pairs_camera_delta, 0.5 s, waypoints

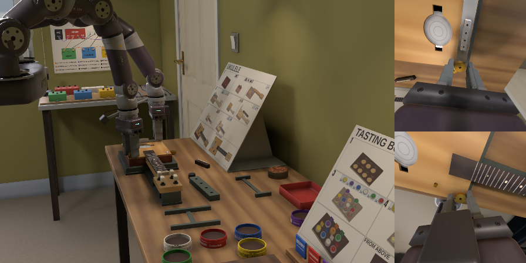R -225 72 1727, 5 97 25, 67 15 -73, 31. L -150 16 1920, 3 97 24, -21 -23 95, 31. Base. Camera 549, -3 -97 -24

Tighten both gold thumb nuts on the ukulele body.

R: position x=+0 y=+0 z=+0 rotation rx=-3.4 ry=-63.1 rz=-16.1 | L: position x=+0 y=+0 z=+0 rotation rx=-2.2 ry=-63.3 rz=-15.8
